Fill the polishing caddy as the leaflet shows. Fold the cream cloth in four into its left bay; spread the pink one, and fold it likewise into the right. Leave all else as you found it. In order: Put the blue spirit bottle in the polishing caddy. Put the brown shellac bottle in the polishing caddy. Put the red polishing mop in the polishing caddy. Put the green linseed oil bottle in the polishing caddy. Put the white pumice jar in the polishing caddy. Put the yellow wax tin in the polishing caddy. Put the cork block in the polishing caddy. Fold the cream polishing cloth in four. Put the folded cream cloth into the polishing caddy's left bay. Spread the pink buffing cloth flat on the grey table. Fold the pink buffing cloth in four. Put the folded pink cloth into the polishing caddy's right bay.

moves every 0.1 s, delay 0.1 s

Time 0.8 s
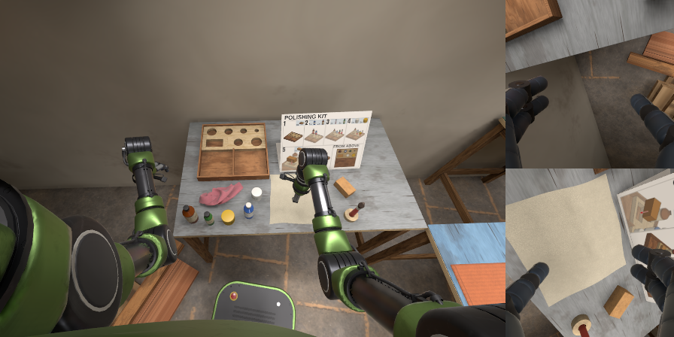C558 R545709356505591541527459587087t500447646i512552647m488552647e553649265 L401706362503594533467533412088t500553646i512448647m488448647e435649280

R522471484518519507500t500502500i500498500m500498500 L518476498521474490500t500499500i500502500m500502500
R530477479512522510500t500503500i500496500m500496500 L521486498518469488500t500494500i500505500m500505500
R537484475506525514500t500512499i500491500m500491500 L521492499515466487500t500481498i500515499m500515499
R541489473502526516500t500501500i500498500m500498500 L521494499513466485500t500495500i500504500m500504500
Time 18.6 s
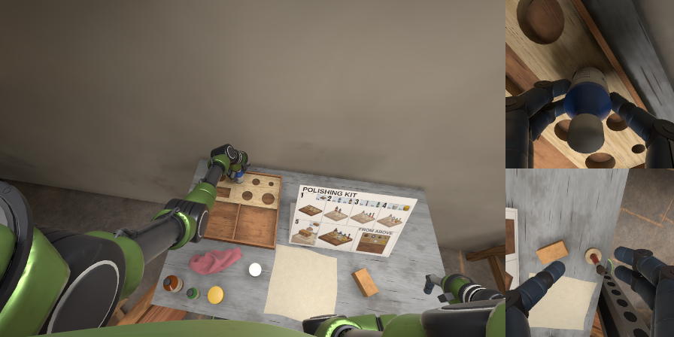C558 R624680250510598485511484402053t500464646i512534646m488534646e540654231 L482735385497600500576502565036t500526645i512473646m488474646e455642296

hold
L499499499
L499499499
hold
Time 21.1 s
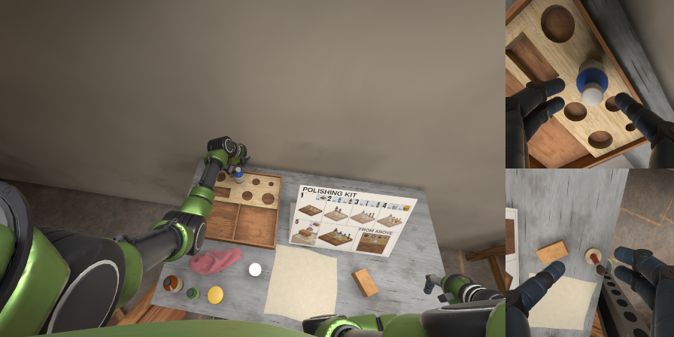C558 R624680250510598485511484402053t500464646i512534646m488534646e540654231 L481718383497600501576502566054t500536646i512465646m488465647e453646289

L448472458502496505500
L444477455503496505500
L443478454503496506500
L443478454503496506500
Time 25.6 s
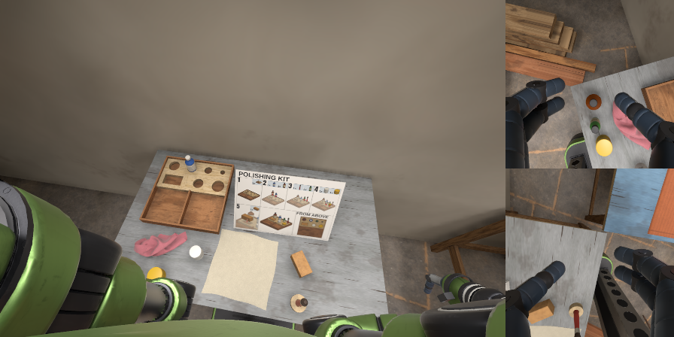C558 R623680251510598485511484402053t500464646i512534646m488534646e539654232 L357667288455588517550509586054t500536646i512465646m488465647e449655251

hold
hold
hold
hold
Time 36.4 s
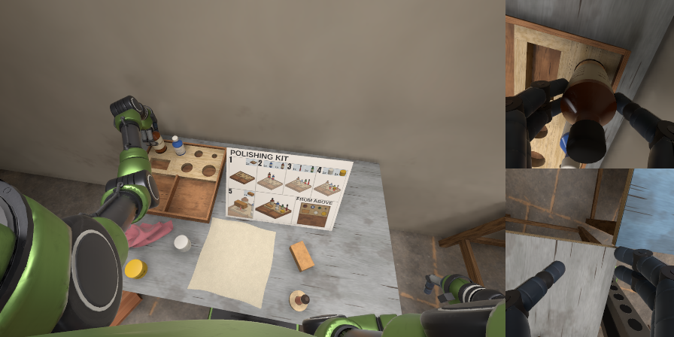C558 R624680250511598485511484402053t500464646i512534646m488534646e540654231 L392693407499600497499503600044t500531645i512470646m488470646e424630309

L500504499
L500504499
L500505499
L501504499
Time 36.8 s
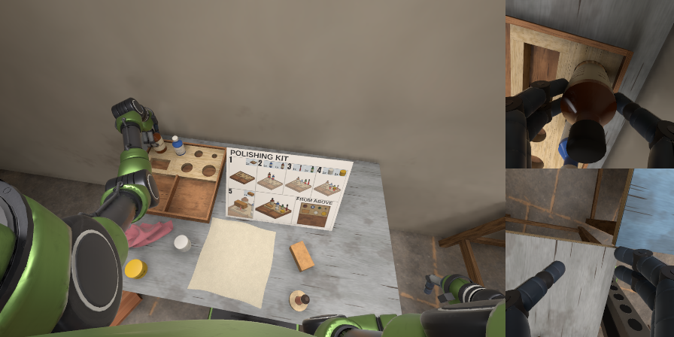C558 R624680250511598485511484402053t500464646i512534646m488534646e540654231 L392695407499600497499503600044t500531645i512470646m488470646e423630310

L501505499
L501504499
L500504499
L500504499
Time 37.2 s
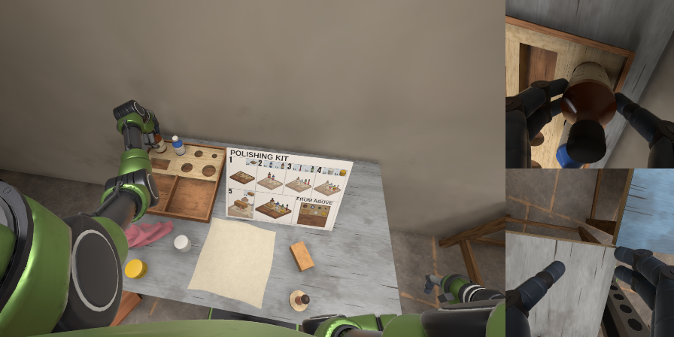C558 R624680250511598485511484402053t500464646i512534646m488534646e540654231 L392697407499600497499503600044t500531645i512470646m488470646e423630310

L500504498
L501502499
hold
L500498499
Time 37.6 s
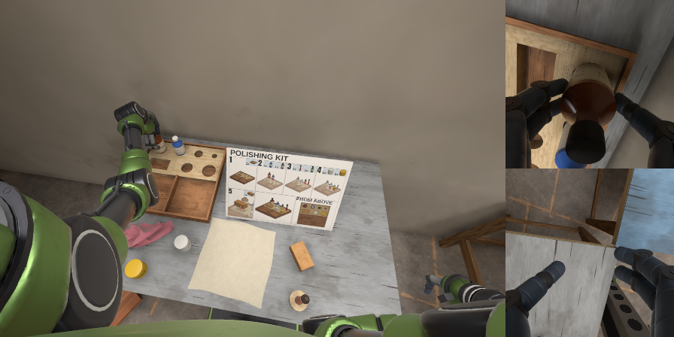C558 R624680250510598485511484402053t500464646i512534646m488534646e540654231 L392699407499600498499502600044t500531645i512470646m488470646e423629311

L500498499
hold
Lt500486497i500514497m500513497
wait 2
L501499499t500488498i500512498m500511498
Lt500495499i500505499m500504499
Lt500501500i500499500m500499500
Lt500502500i500498500m500498500
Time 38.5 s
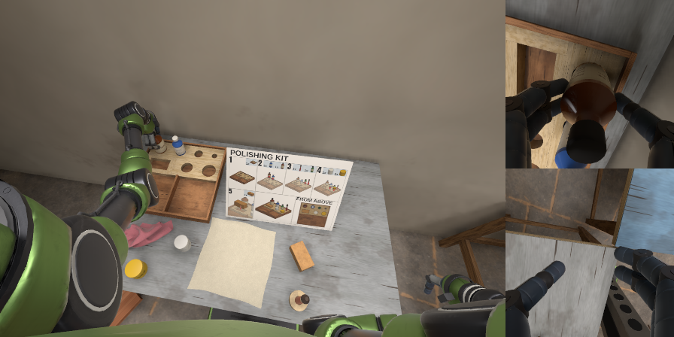C558 R624680250510598485511484402053t500464646i512534646m488534646e540654231 L392699407499600497499503600045t500532645i512469646m488470646e423629311

Lt500503500i500497500m500497500
Lt500504500i500496500m500496500
Lt500506500i500493500m500493500
hold
Li500496500
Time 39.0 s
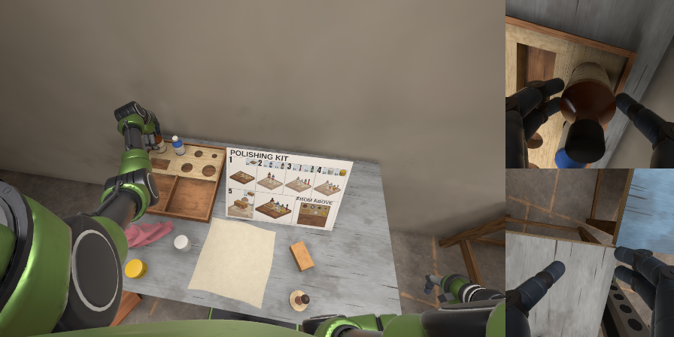C558 R624680250510598485511484402053t500464646i512534646m488534646e540654231 L392699407499600497499503600057t500537645i512463646m488464646e423629310

hold
hold
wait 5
L501486498
L501471498
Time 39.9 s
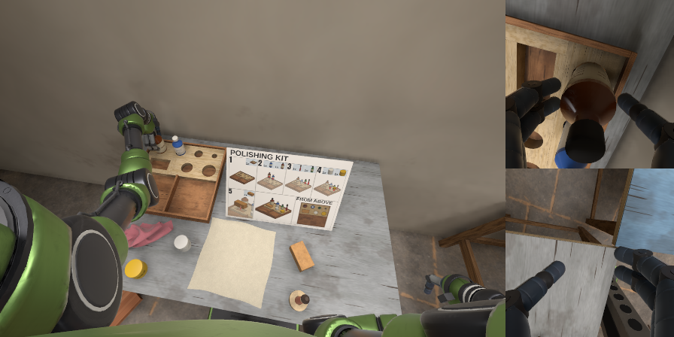C558 R624680250510598485511484402053t500464646i512534646m488534646e540654231 L392698407499600497499503600061t500539645i512461646m488461646e423629310

L501452498
L504443495500501500500t500496500i500504500m500504500
L517451481500506500500t500495500i500505500m500505500
L532467465499512500500i500505500
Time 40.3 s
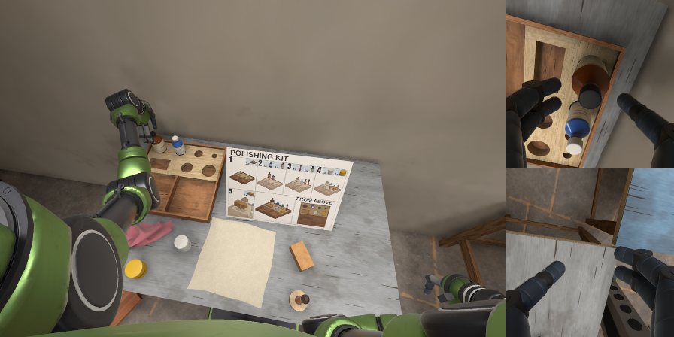C558 R624680250511598485511484402053t500464646i512534646m488534646e540654231 L393682406499600498500502600058t500538645i512462646m488462646e424631309

L544484453499516499500t500495500i500505500m500505500
L549492448499519499500i500503500m500503500
L551497445499519499500t500486497i500511498m500511498
L551499445499520499500t500496500i500503500m500503500
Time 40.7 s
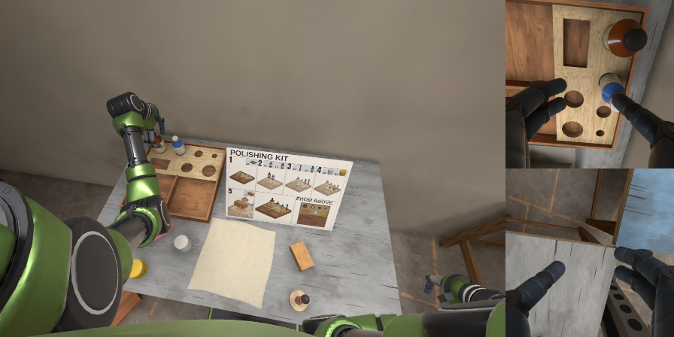C558 R624680250510598485511484402053t500464646i512534646m488534646e540654231 L408676391499600498519502598048t500532645i512468646m488468646e430641297

L551500445499520499500t500488497i500511498m500510498
L551499445499520499500t500506502i500497501m500497501
L551499445499519499500i500496501
L551499445499519499500
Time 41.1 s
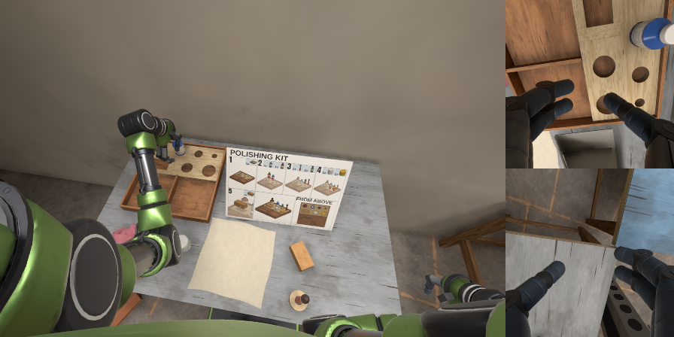C558 R624680250510598485511484402053t500464646i512534646m488534646e540654231 L425676372498600499542502591035t500526644i512474646m488473646e438650280

L551499445500520499500
L551499445500520499500
L551499445499520499500t500501500m500499500
L550499445499519499500
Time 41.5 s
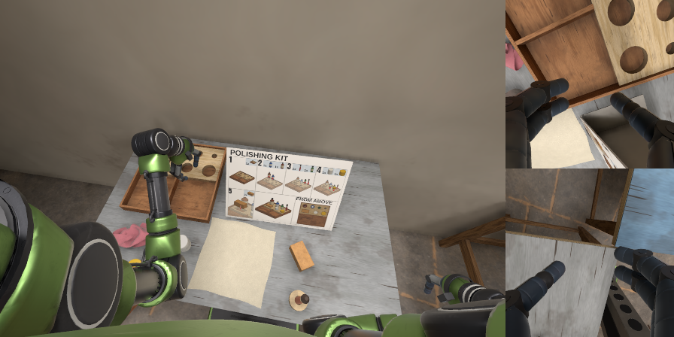C558 R624680250510598485511484402053t500464646i512534646m488534646e540654232 L443675353498600499562502579045t500531646i512469647m488470646e444654263

L550499445499520499500
L550499445499520499500
L550499445499520499500
L551500445499519499500
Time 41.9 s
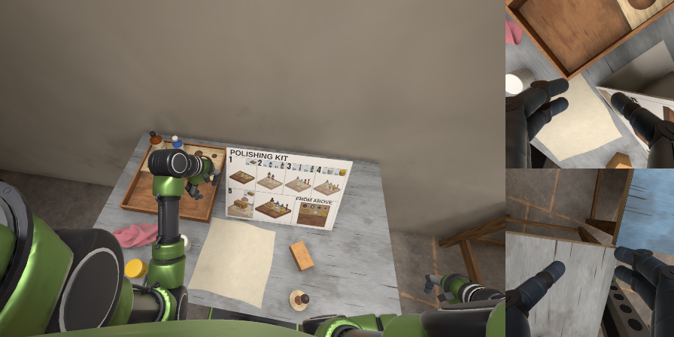C558 R624680250510598485511484402053t500464646i512534646m488534646e540654232 L463675332498600499580502559046t500532645i512469647m488469646e445655243

L551500445499519498500
L550500445499519498500
L550499445500520499500
L550499446500520499500
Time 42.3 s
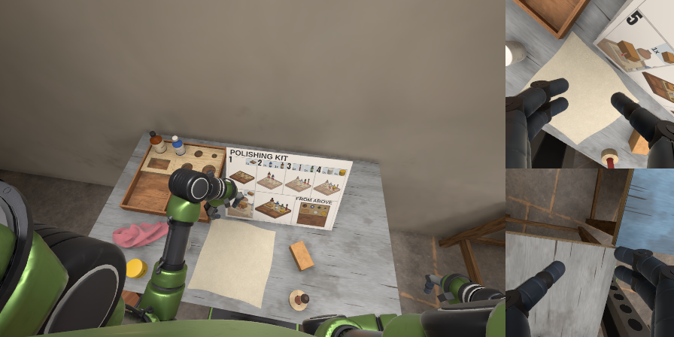C558 R624680250510598485511484402053t500464646i512534646m488534646e540654232 L478674315498600499591502542046t500532645i512469647m488469646e441653234

L550499445499520499500
L550499446499519498500
L550500445499519498500
L551500445499519498500
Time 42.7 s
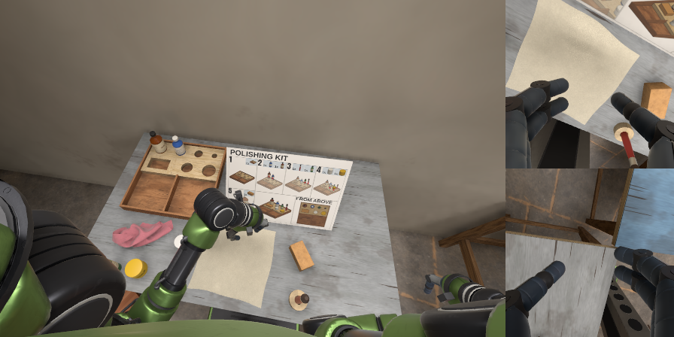C558 R624680250510598485511484402053t500464646i512534646m488534646e540654232 L496674297498600500598502520046t500532645i512469647m488469646e431651231

L551500445499520499500
L551499445499520499500
L551499445499520499500
L550499445499519499500
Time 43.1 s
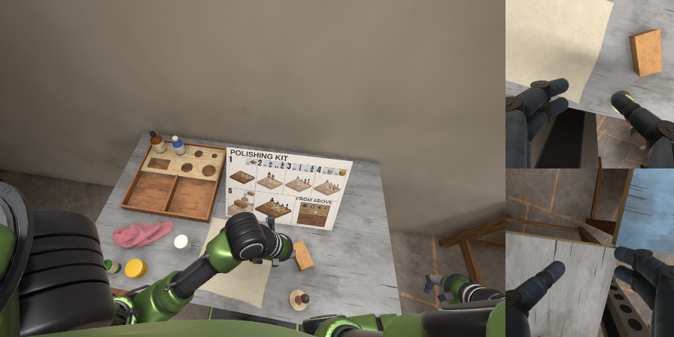C558 R624680250510598485511484402053t500464646i512534646m488534646e540654232 L514673278498600501600502496046t500532645i512469647m488469646e427652240

L549499446499519499500
L546499449499518499500
L538500458499515499500
L527500470499510499500
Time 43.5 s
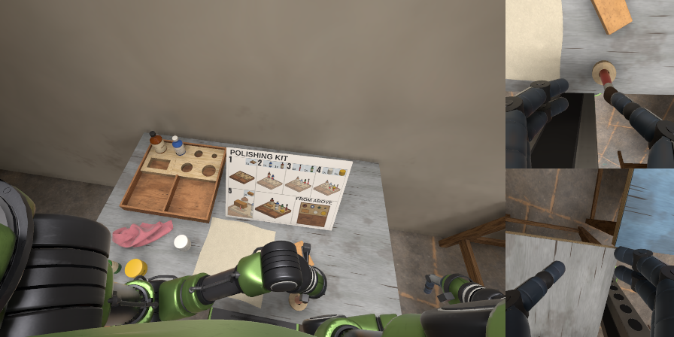C558 R624680250510598485511484402053t500464646i512534646m488534646e540654232 L530673260499600501597501474046t500532645i512469647m488469646e436654249

L515500483499506499500
L506500492
hold
hold
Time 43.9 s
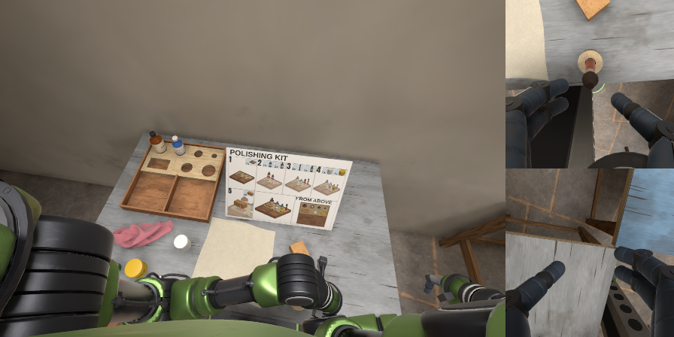C558 R624680250510598485511484402053t500464646i512534646m488534646e540654232 L536673254499600501594501467046t500532645i512469647m488469646e442655251

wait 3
L499500500
L498501500
hold
hold
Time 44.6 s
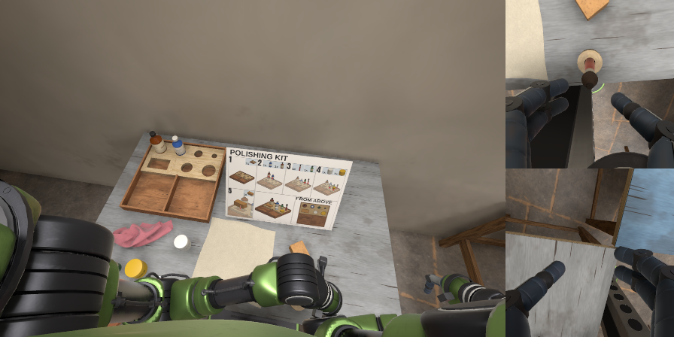C558 R624680250510598485511484402053t500464646i512534646m488534646e540654232 L536673254500600500594500467046t500532645i512469647m488469646e442655251

hold
L500509500
L500519500
L500531500
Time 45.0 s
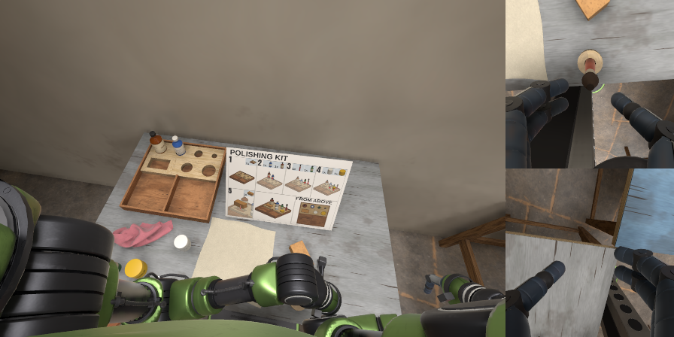C558 R624680250510598485511484402053t500464646i512534646m488534646e540654232 L536675254500600500594500467046t500532645i512469647m488469646e442655250

L500538501
L500539501
L500536501
L499530500
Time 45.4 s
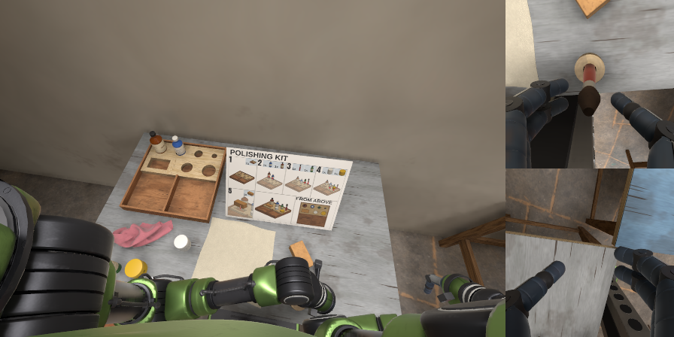C558 R624680250510598485511484402053t500464646i512534646m488534646e540654232 L536688254499600500594501467046t500532645i512469647m488469646e438654250

L499523500
L499514499
hold
hold
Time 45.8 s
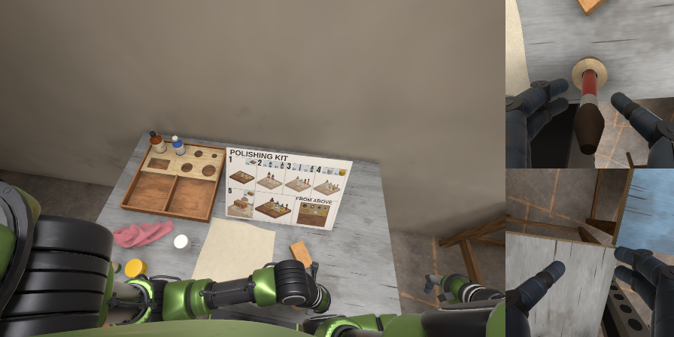C558 R624680250510598485511484402053t500464646i512534646m488534646e540654232 L536695254500600500594500467046t500532645i512469647m488469646e435654250

L500500500t500496500i500504500m500504500
Lt500495500i500505500m500505500
Lt500495500i500505500
Lt500495500i500505500m500505500
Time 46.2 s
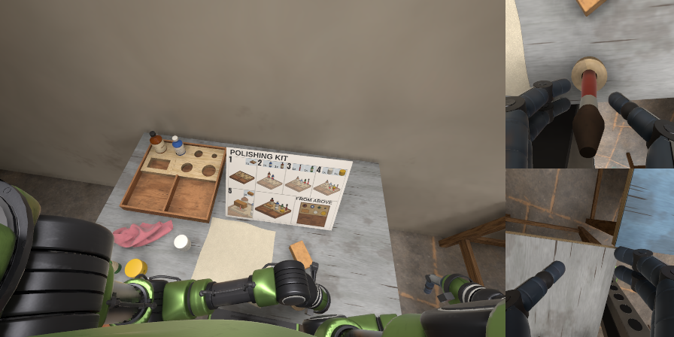C558 R624680250510598485511484402053t500464646i512534646m488534646e540654232 L536695255500600500594500467039t500529646i512472647m488473646e435654250

Lt500495500i500505500m500505500
Lt500495500i500505500
Lt500495500i500505500m500505500
Lt500495500i500505500m500504500
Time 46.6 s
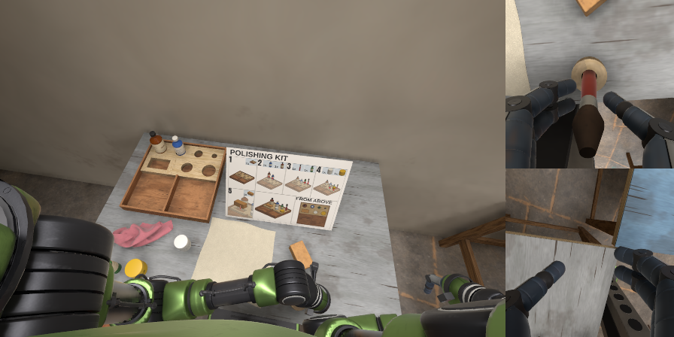C558 R624680250510598485511484402053t500464646i512534646m488534646e540654232 L536695255500600500594500467028t500523645i512478647m488477646e435654250

Lt500495500i500505500m500505500
Lt500495500i500505500m500505500
Lt500495500i500505500m500505500
Lt500495500i500505500m500505500
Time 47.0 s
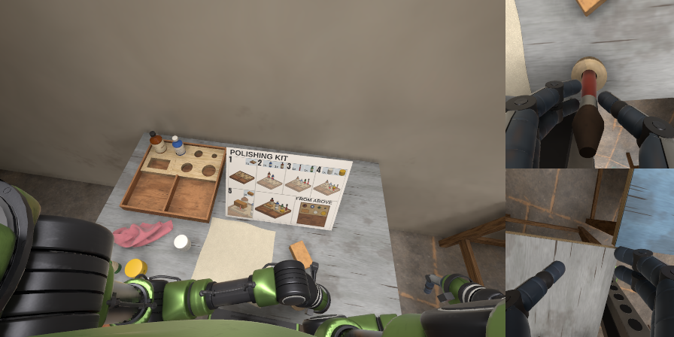C558 R624680250510598485511484402053t500464646i512534646m488534646e540654232 L536695255500600500594500467017t500517645i512483647m488483646e435654250

Lt500495500i500505500m500505500
Lt500496500i500505500m500505500
Lt500498499i500502499m500502499
Lt500493497i500504498m500505498
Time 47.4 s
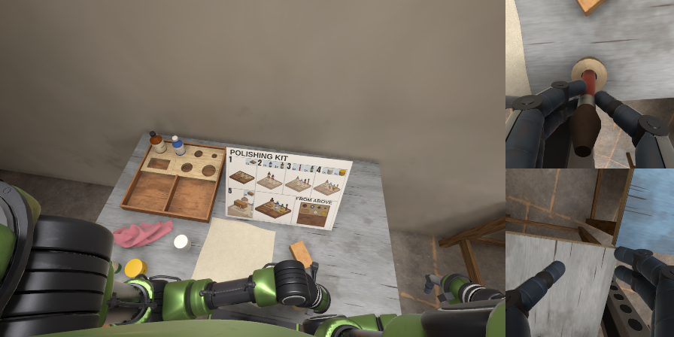C558 R624680250510598485511484402053t500464646i512534646m488534646e540654232 L536695255500600500594500467009t500513646i512488647m488486647e435654250

Lt500490495i500506497m500508497
Lm500508497
Lt500491496i500506498m500509496
Lm500510496
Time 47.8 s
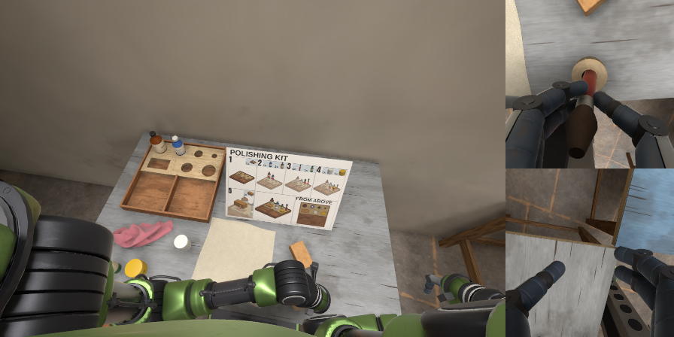C558 R624680250510598485511484402053t500464646i512534646m488534646e540654232 L536695255500600500594500467006t500511644i512490646m488486647e435654250

hold
hold
L499487499
L499474500
L497462501
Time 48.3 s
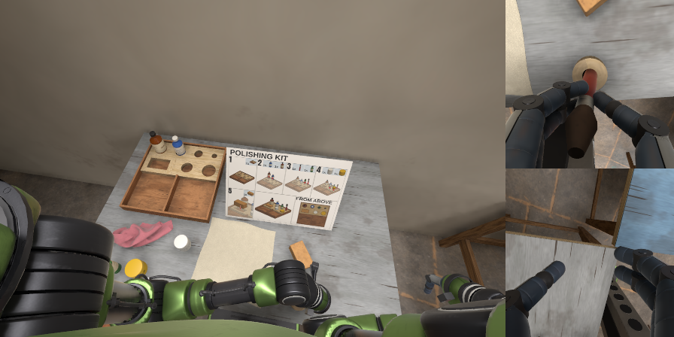C558 R624680250510598485511484402053t500464646i512534646m488534646e540654232 L536692254500600500594500467006t500511644i512490646m488486646e436654250

L494458504
L483461513499498500500
L471467524499497500500t500491496m500510496
L457476535500495500500t500489496i500507498m500512496
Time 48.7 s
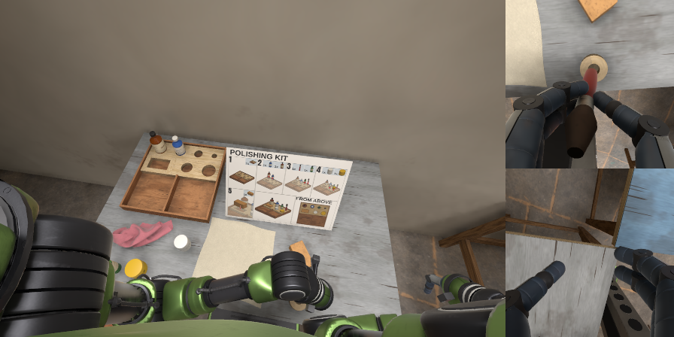C558 R623680250510598485511484402053t500464646i512534646m488534646e540654232 L533680257500600500595500468006t500511644i512490646m488486646e437654250

L449481542500495500500t500488495i500508497m500513495
L444485545500494501500t500487495
L443486546500494501500
L443487546501494501500m500514494
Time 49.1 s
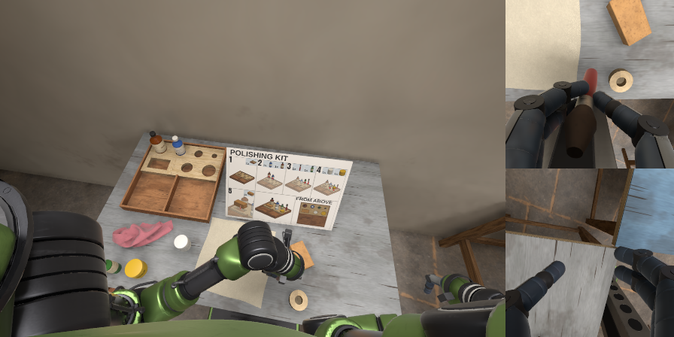C558 R624680250510598485511484402053t500464646i512534646m488534646e540654232 L516673272501600499597499474005t500511645i512491646m488487647e429653243

L443487547501494501500
L444487548501493501500
L445486549501493501500
L448486551501494501500
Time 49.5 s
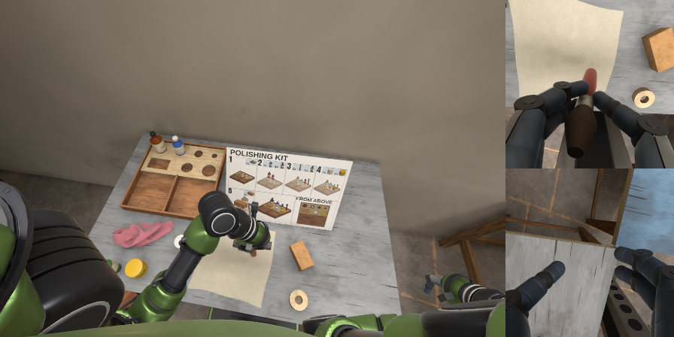C558 R624680250510598485511484402053t500464646i512534646m488534646e540654232 L496668289501600499598499482005t500511645i512491646m488487646e430652233

L450486555501493500500
L454486558504491498500
L457486560506488496500
L461486562508487496500
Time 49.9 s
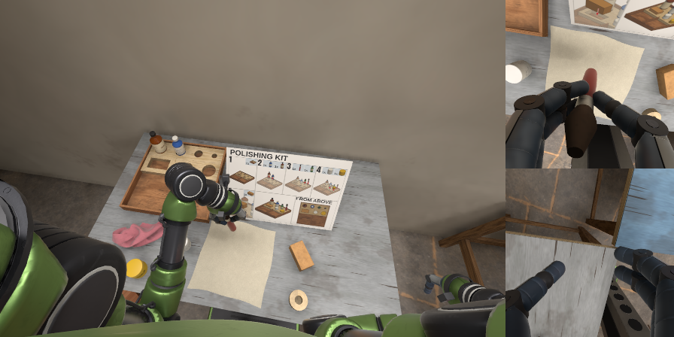C558 R624680250510598485511484402053t500464646i512534646m488534646e540654232 L479663308503600501600497492005t500511645i512491646m488487646e442654237

L465486565507487497500
L470486567506489498500
L475486569504490499500
L480485571502492500500
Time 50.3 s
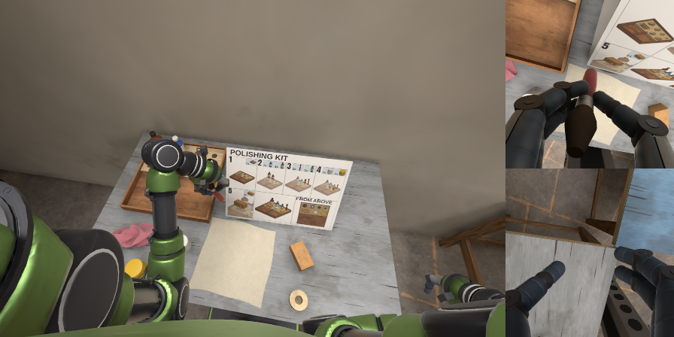C558 R624680250510598485511484402053t500464646i512534646m488534646e540654232 L468658331507599509600492506005t500511645i512491646m488487646e446655252

L484485572500494501500
L486485573499495501500
L487485573498496502500
L488485572496497503500
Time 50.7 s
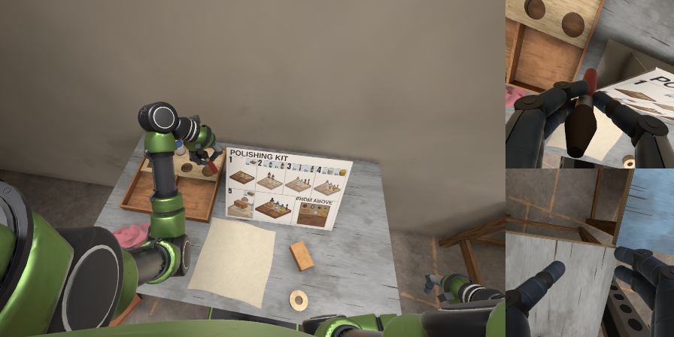C558 R624680250510598485511484402053t500464646i512534646m488534646e540654231 L462653356506599509599493513005t500511645i512491646m488487646e445651276

L488485572495498503500
L488489571494499503500
L489494567495499503500
L491505553497499502500
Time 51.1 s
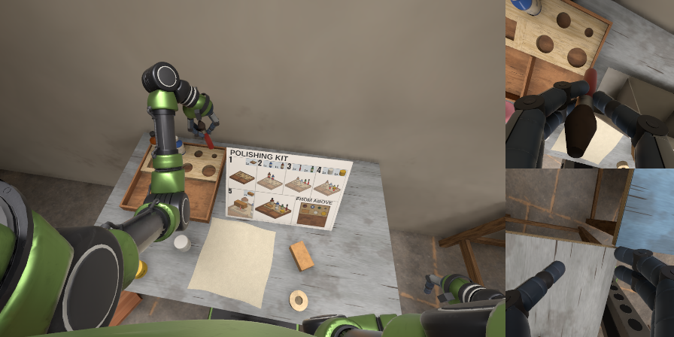C558 R624680250510598485511484402053t500464646i512534646m488534646e540654231 L457649381502600502599497516005t500511645i512491646m488487646e443640301

L494514538499499501500
L496523523
L498528513501499501500
L499531507
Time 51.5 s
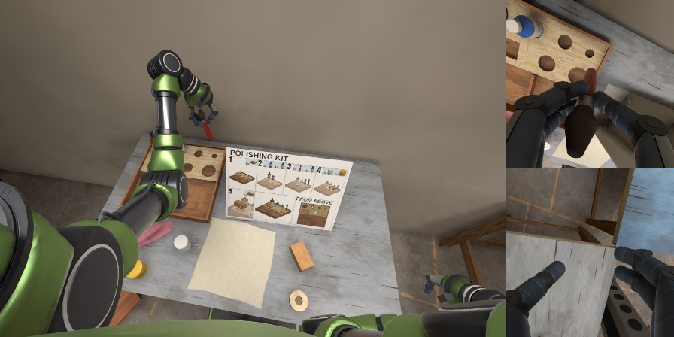C558 R624680250510598485511484402053t500464646i512534646m488534646e540654231 L455655395501600499599499517005t500511645i512491646m488487646e442631312

L500532503501499500500
L500532501t500490496i500505498m500513494
L500533499t500493497i500503499m500512495
L500533498
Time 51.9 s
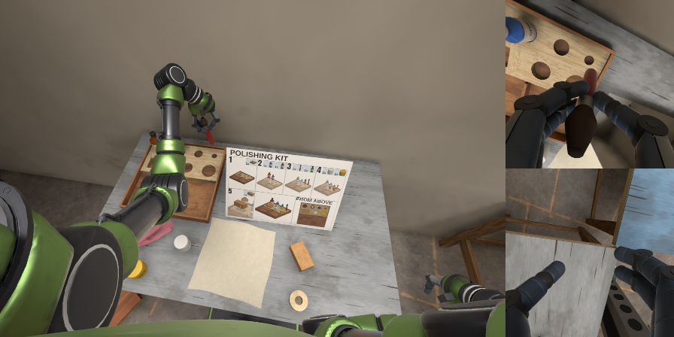C558 R624680250510598485511484402053t500464646i512534646m488534646e540654231 L455666396501600499598499518005t500511645i512491646m488487646e442633311

L500532498t500492497m500511495
L500532499
L500532499
L500530499
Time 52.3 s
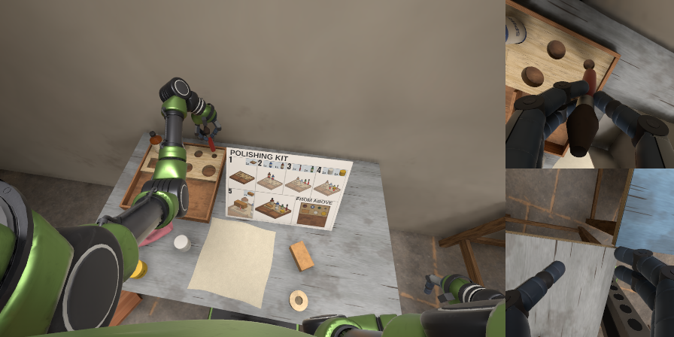C558 R624680250510598485511484402053t500464646i512534646m488534646e540654231 L455678396501600499598499518006t500511645i512490646m488487646e442635308

L500526499
L499516499
hold
L500501499
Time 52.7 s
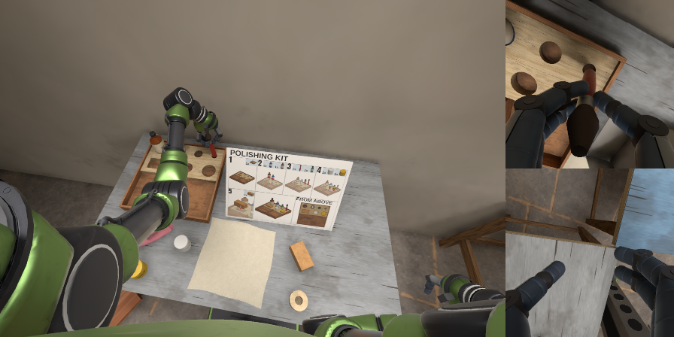C558 R624680250510598485511484402053t500464646i512534646m488534646e540654231 L455687396501600499598499518006t500511645i512490646m488487646e442636307

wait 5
L500498499
hold
hold
hold
hold
L502501499501500503500
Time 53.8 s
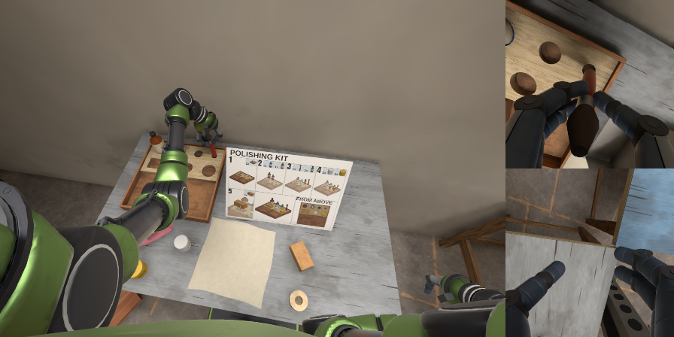C558 R624680250510598485511484402053t500464646i512534646m488534646e540654231 L455687396501600500598499518006t500511645i512490646m488487646e442636307

L503503499502500506500
L504504499502500506500
L502505499
L501506499
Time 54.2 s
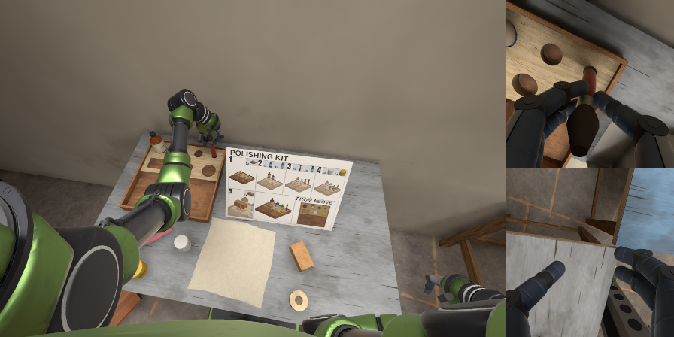C558 R624680250510598485511484402053t500464646i512534646m488534646e540654231 L456688396495600501598504518006t500511645i512490646m488487646e444636306

L500507499
L500506499
L500506499
L500506499
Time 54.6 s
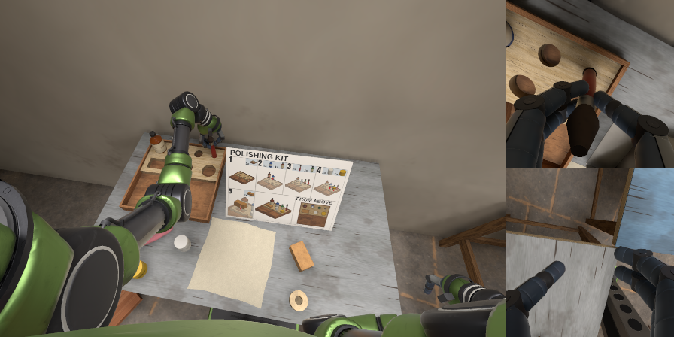C558 R624680250510598485511484402053t500464646i512534646m488534646e540654231 L456690396495600501598505518006t500511645i512490646m488487646e444637306

L500506499
L500506499
L500506499
L500506499
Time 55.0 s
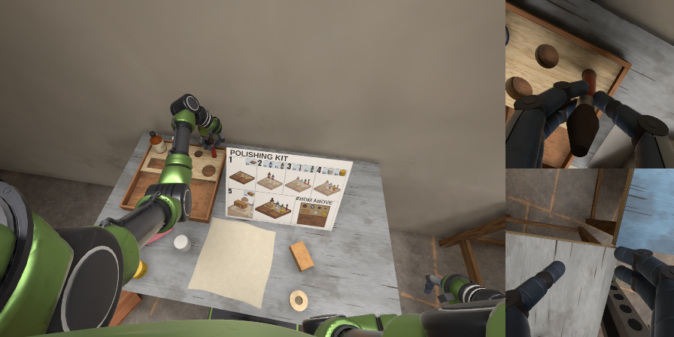C558 R624680250510598485511484402053t500464646i512534646m488534646e540654231 L456693396495600502598505518006t500511645i512490646m488487646e444637306

L500506499
L499505499
hold
L499502499t500490496i500504499m500512495
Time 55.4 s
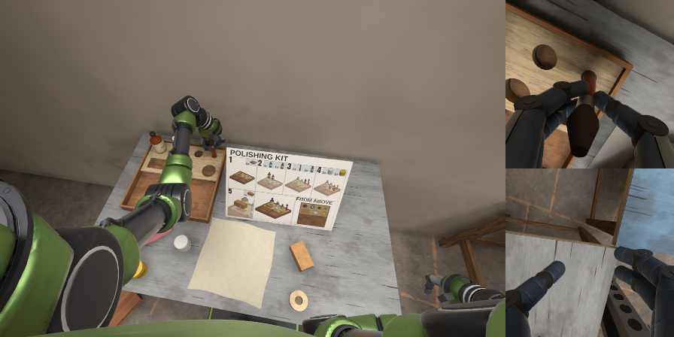C558 R624680250510598485511484402053t500464646i512534646m488534646e540654231 L456695397495600502598505518006t500511645i512490646m488487646e444637306

L500502499t500489495i500505498m500514494
L500500499t500487494i500506498m500515494
hold
hold
Lt500488495
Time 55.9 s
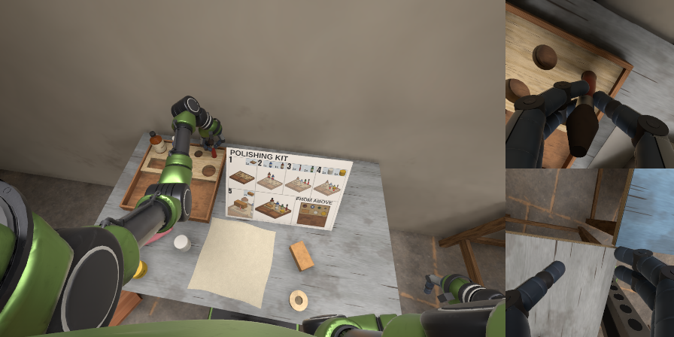C558 R624680250510598485511484402053t500464646i512534646m488534646e540654231 L456695397495600502598505518005t500511645i512491646m488487646e444637306

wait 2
Lm500514494
Lt500494498i500503499m500507498
Lt500501500i500499500m500500501
Lt500502500i500498500m500498500
Lt500503500i500497500m500497500
Lt500503500i500496500m500496499
Lt500509500i500489500m500492500
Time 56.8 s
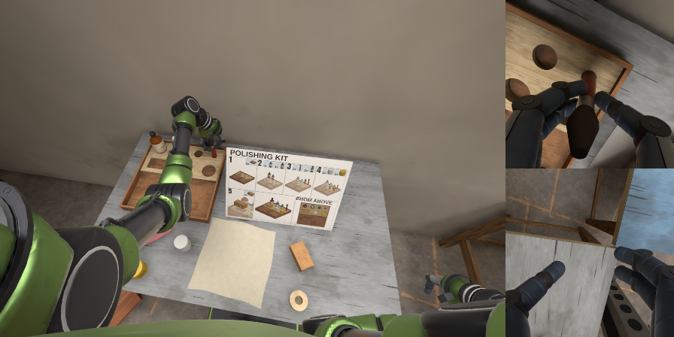C558 R624680250510598485511484402053t500464646i512534646m488534646e540654231 L456695396495600501598505518011t500514645i512488646m488484646e444637306

Lm500492500
Lm500496500
hold
Lm500501500
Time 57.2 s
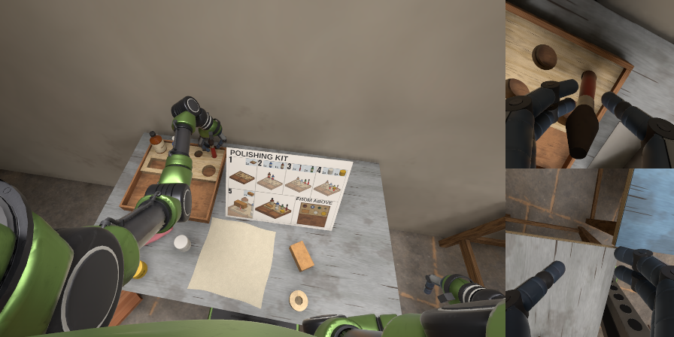C558 R624680250510598485511484402053t500464646i512534646m488534646e540654231 L456695396495600501598505518027t500522645i512478646m488477646e444637306

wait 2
L500486499
L500471499
L500451499
L498440497
